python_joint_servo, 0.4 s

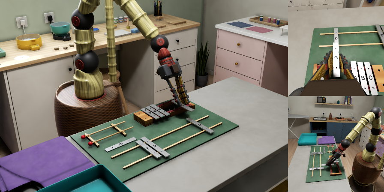R joints -23 -1 20 115 -44 17 62, 588 173 87, 56 1 -83, 1 -100 -1, 21. Torso joints 26. Base. Camera 1610 -793 789, -72 54 -44, 60 80 -1
arm.servo_j([-0.399, -0.016, 0.352, 2.015, -0.774, 0.304, 1.084])
arm.gripper.move(0.021)
torso.move(0.026)
base.move(0.000, 0.000, 0.000)

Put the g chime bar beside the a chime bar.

arm.servo_j([-0.373, -0.204, 0.429, 2.175, -0.852, 0.267, 1.147])
arm.gripper.move(0.013)
